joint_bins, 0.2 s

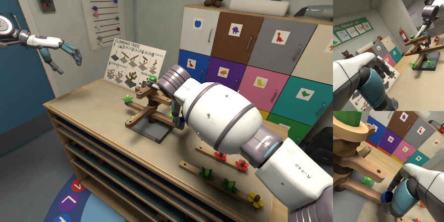R joints 130 38 -84 105 -121 88 -105, 813 -77 121, 0 -1 -100, 99 -14 0, 21, tips 21 30 153, 22 86 155, 9 56 79. L joints 131 83 -78 93 127 -55 -39, 747 487 243, 30 -29 -91, -66 62 -42, 74, tips 22 -11 153, 34 -105 155, 9 -105 155. Torso joints 270. Base. Camera 277 -255 572, 73 34 -59, 46 -88 7

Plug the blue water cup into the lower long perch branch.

128 128 128 128 128 128 128 48 128 127 128 128 130 128 128 128 128 128 128 128 128 128 128 128 158 128 128 128 128 128 128 128 128 128 128 128 128 128
